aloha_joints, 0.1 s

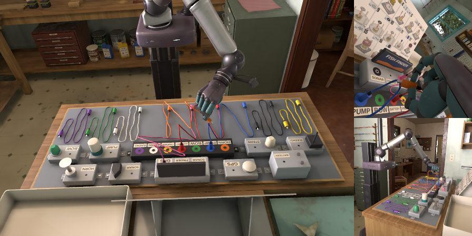R joints -23 58 18 85 84 -71 -58, 635 182 1067, 27 -40 -87, 80 -40 44, 2, tips 17 36 106, 21 60 108, 6 45 63, -10 43 56, -22 42 51. Torso joints 864. Base. Camera 1314 123 1708, -73 -4 -68, 0 100 -6
[-0.401, 1.011, 0.322, 1.476, 1.464, -1.242, -1.009, 0.02, 0.017, 0.036, 0.106, 0.021, 0.060, 0.108, 0.006, 0.045, 0.063, -0.010, 0.043, 0.056, -0.022, 0.042, 0.051, 0.864, 0.000, 0.000, 0.000]

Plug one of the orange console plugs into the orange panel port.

[-0.497, 1.171, 0.324, 1.167, 1.547, -1.347, -1.554, 0.00, 0.020, 0.049, 0.098, 0.021, 0.047, 0.101, 0.007, 0.045, 0.063, -0.011, 0.043, 0.056, -0.021, 0.041, 0.052, 0.864, 0.000, 0.000, 0.000]
